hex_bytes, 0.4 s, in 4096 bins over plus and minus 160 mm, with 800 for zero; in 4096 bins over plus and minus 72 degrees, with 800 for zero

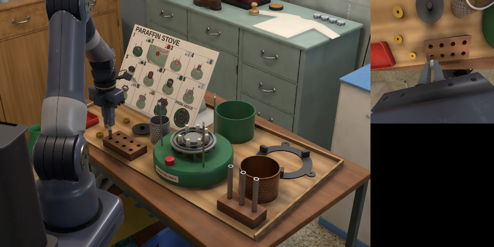R -262 845 1445, 0 100 0, 83 0 -55, 10. Base. Camera 946, -1 51 86, 100 2 0

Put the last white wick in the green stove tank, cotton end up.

944A965197FF805878FF0800800800
